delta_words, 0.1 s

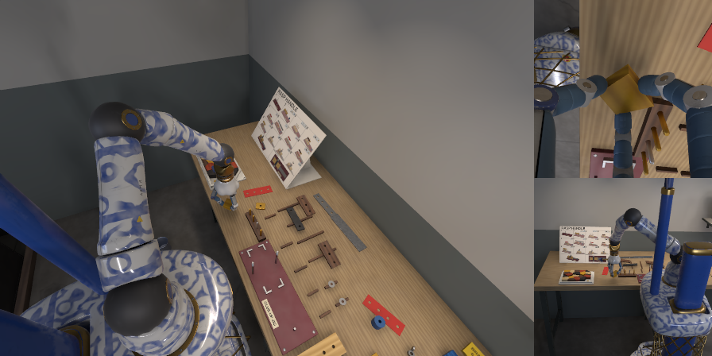R -121 773 575, 0 100 0, 100 0 10, 34, tips 0 -25 146, 21 12 146, -22 13 146. Base. Camera 842, 3 74 68, 100 -4 0

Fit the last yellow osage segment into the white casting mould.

R left 12 away 24 ccw 20 close 15t500513495i485492493m517489491 B500500500
